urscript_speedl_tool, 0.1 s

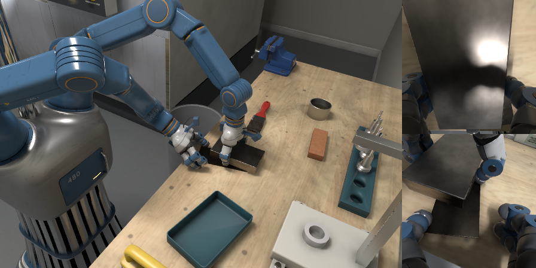R 43 688 738, 77 60 -20, -19 -9 -98, 82, tips 0 -59 115, 15 46 117, -14 45 117. L 145 680 749, 7 100 0, -48 4 -88, 84, tips 0 50 116, 13 -56 118, -17 -55 118. Camera 1613, 4 64 77, 100 -6 0

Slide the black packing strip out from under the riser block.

speedl(in_tool([-0.001, 0.013, -0.002, 0.03, -0.05, -0.04]), a=5) # right
rq_move(91) # right
set_thumb([0.000, -0.084, 0.002]) # right
set_index([0.000, 0.094, 0.000]) # right
set_middle([0.000, 0.092, 0.000]) # right
speedl(in_tool([0.000, 0.000, 0.000, 0.00, 0.00, 0.00]), a=5) # left
rq_move(102) # left
set_thumb([0.000, 0.000, 0.000]) # left
set_index([0.000, 0.000, 0.000]) # left
set_middle([0.000, 0.000, 0.000]) # left
